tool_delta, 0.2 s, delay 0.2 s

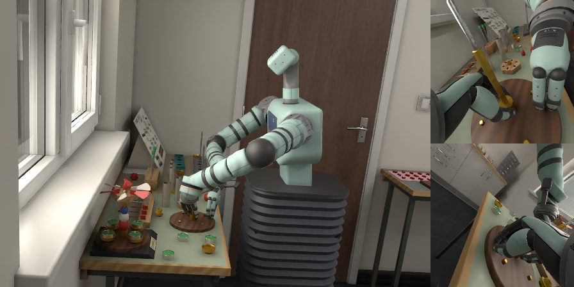R 44 662 1584, -7 96 -26, -27 -26 -93, 1, tips 14 34 104, 20 48 105, 5 48 105. L -27 654 1569, 33 91 27, 63 0 -77, 21, tips 13 -18 104, 20 -51 105, 5 -52 105. Base. Camera 689, 2 23 97, 100 -9 0

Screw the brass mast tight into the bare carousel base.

R499497509501500500525t499475503i501500500m500500500 L499500500498500504485t501477494i498512496m499511495 B500500500
